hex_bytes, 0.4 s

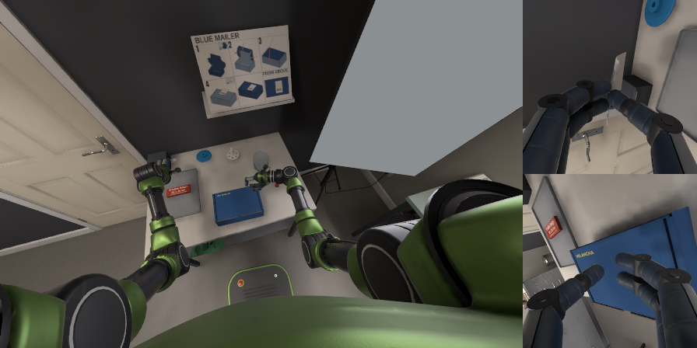R -63 816 454, -65 76 7, 76 65 -8, 12, tips 0 -15 145, 12 14 147, -12 14 147. L -483 726 533, -24 43 87, 11 90 -41, 0, tips 0 6 144, 12 -7 146, -12 -7 146. Base. Camera 973, 0 84 54, 100 0 0

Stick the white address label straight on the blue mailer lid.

7FA81781A800800800E79800800800800800800800800800B7C9F65AB7DB80C814FFF800800800800800800800800800800800800
